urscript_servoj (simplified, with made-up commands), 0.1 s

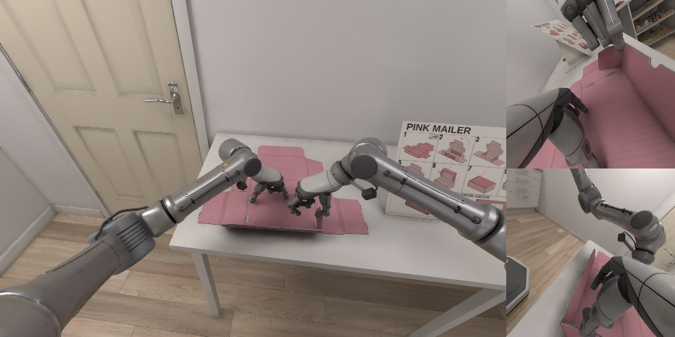R joints 49 45 -50 108 88 -69 -28, 564 -88 92, -8 0 -100, -1 100 0, 22, tips 15 24 122, 17 78 124, 6 47 80, -11 43 71. L joints 44 21 -40 84 59 -68 -25, 675 25 15, 1 0 -100, -32 95 0, 71, tips 9 8 133, 14 -110 134, 7 -47 79, -11 -44 70. Torso joints 788. Base. Camera 136 10 644, 73 10 -67, 13 -99 0
right: servoj([0.8506, 0.7775, -0.8642, 1.8864, 1.5298, -1.2078, -0.4890])
right: rq_move(201)
right: set_thumb([0.015, 0.024, 0.122])
right: set_index([0.017, 0.078, 0.124])
right: set_middle([0.006, 0.047, 0.080])
right: set_ring([-0.011, 0.043, 0.071])
left: servoj([0.7623, 0.3718, -0.6960, 1.4715, 1.0305, -1.1907, -0.4356])
left: rq_move(81)
left: set_thumb([0.009, 0.008, 0.133])
left: set_index([0.014, -0.110, 0.134])
left: set_middle([0.007, -0.047, 0.079])
left: set_ring([-0.011, -0.044, 0.070])
set_torso([0.788])
set_base([0.000, 0.000, 0.0000])

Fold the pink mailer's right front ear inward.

right: servoj([0.7928, 0.8036, -0.8799, 1.9923, 1.4631, -1.1743, -0.4276])
right: rq_move(200)
left: servoj([0.7535, 0.3667, -0.6998, 1.4473, 1.0398, -1.1780, -0.4573])
left: rq_move(88)
left: set_thumb([0.009, 0.006, 0.134])
left: set_index([0.016, -0.109, 0.135])
set_base([0.000, 0.000, -0.0001])
